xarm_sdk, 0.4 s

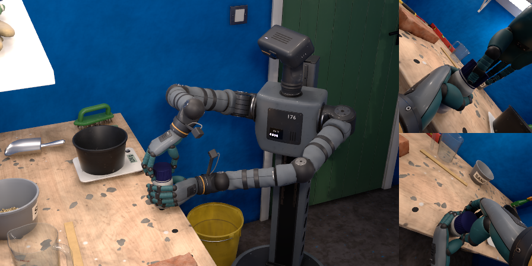R 547 -259 994, 0 0 -100, 64 -77 0, 47, tips 2 17 123, 24 77 125, 5 80 125, -13 73 121, -27 76 109. L 547 -295 948, 17 -98 0, -98 -17 -11, 28, tips 17 -28 122, 22 -74 124, 4 -69 122, -12 -78 122, -26 -81 108. Camera 1789 399 1868, -81 -35 -47, -39 92 0
right.set_servo_cartesian([547.0, -258.9, 994.3, -180.0, -0.1, 39.8])
right.set_gripper_position(413)
right.move_thumb(1.5, 17.1, 123.0)
right.move_index(23.9, 77.2, 125.2)
right.move_middle(4.5, 80.2, 125.5)
right.move_ring(-12.8, 72.8, 121.2)
right.move_little(-27.2, 75.7, 108.7)
left.set_servo_cartesian([547.1, -295.2, 947.6, -89.4, -83.8, -170.6])
left.set_gripper_position(247)
left.move_thumb(17.4, -28.3, 121.7)
left.move_index(21.6, -73.8, 123.9)
left.move_middle(4.2, -68.7, 122.2)
left.move_ring(-12.4, -78.3, 121.8)
left.move_little(-25.7, -81.2, 108.5)

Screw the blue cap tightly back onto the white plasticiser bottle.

right.set_servo_cartesian([547.0, -259.1, 996.5, -180.0, -0.1, 39.1])
right.set_gripper_position(470)
right.move_thumb(2.2, 13.9, 122.0)
right.move_index(23.6, 81.7, 125.3)
right.move_middle(4.7, 83.6, 125.5)
right.move_ring(-12.7, 77.6, 121.3)
right.move_little(-27.2, 80.4, 108.8)
left.set_servo_cartesian([549.1, -293.2, 947.4, -84.1, -83.4, -174.0])
left.set_gripper_position(300)
left.move_thumb(17.2, -25.5, 121.9)
left.move_index(21.5, -77.7, 123.9)
left.move_middle(4.1, -73.5, 122.2)
left.move_ring(-12.4, -83.0, 121.7)
left.move_little(-25.7, -84.0, 108.5)
